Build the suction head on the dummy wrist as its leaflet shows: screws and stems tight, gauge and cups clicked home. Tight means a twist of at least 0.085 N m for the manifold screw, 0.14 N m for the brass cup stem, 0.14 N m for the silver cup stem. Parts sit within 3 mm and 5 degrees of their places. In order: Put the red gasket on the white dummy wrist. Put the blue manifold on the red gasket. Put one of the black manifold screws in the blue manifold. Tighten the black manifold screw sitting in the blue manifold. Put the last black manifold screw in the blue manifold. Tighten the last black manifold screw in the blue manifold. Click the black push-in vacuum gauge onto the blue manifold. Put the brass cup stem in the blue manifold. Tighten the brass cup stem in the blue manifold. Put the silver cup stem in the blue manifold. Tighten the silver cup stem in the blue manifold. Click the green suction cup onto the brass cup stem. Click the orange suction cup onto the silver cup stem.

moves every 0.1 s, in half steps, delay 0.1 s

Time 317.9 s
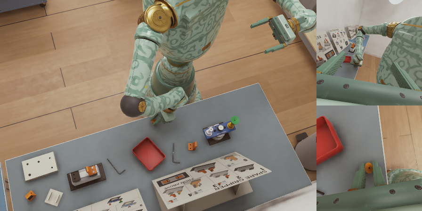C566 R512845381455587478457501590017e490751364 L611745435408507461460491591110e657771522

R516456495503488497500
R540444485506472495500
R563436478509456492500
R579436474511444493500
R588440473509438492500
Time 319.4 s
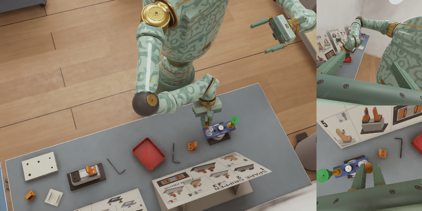C566 R570807365515589456404502471017e501734358 L611745435408507461460491591110e657771522

R531514495492478498500
R513518500496490499500
R502514501
hold
R500500500500500500505
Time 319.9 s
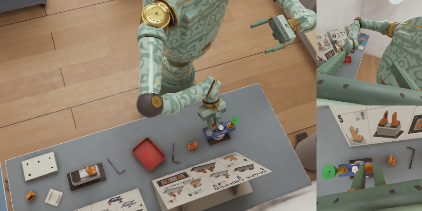C566 R576810364522586454410500457019e505736358 L611745435408507461460491591110e657771522

hold
hold
hold
R498502501502500501490
R497506503
R499510502
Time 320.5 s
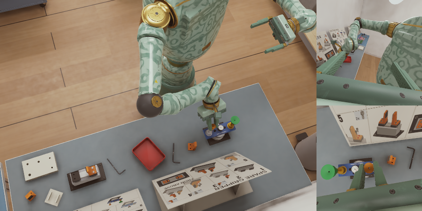C566 R576811364522587455410500457021e505736358 L611745435408507461460491591110e657771522

R499512502
R499512502
R500510500
R500510500
R498510499
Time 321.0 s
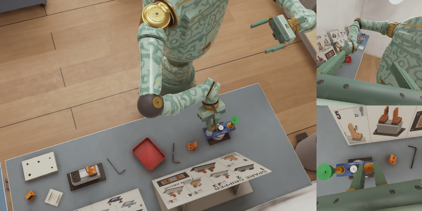C566 R576814364522587455410500457021e506738358 L611745435408507461460491591110e657771522

R498508501
hold
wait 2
R500504500
R500508500
R500512500
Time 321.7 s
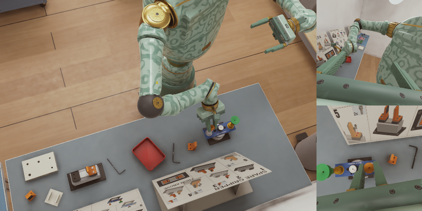C566 R576815364522587455410500457021e506739358 L611745435408507461460491591110e657771522

R500518500
R500522500
R499526502
R498530501
R501500498502500501500
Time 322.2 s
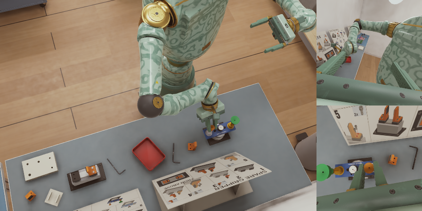C566 R576816364523585453410500457021e506739359 L611745436408507461460491591110e657771522

R500498500504500501500
hold
hold
hold
hold
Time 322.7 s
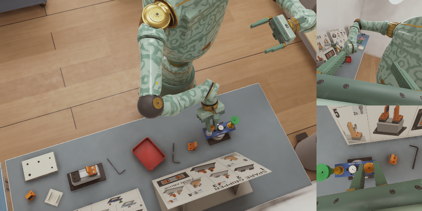C566 R576816364522586455410501457021e506739359 L611745435408507461460491591110e657771522

R499494502502500501500
R499492502
hold
hold
R499498502
hold
